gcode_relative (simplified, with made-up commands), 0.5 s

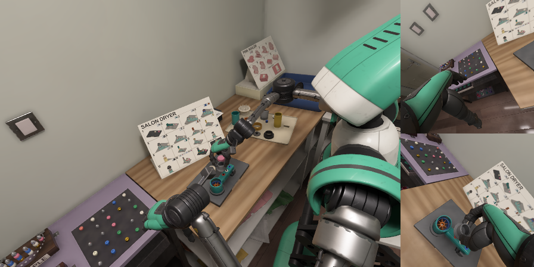R 507 51 143, 0 0 -100, 99 14 0, 24, tips 16 26 124, 24 65 125, 6 64 125, -10 43 56, -22 41 51. L 446 429 278, 0 0 -100, -100 0 0, 96, tips 15 12 123, 21 -106 124, 4 -106 125, -13 -107 122, -28 -104 102. Base. Camera 164 602 799, 49 -64 -59, -84 -52 -15

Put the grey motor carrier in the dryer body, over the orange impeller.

T1 G91 G1 X8.7 Y41.7 Z-35.5 A-0.1 B0.2 C-0.9 S9.7
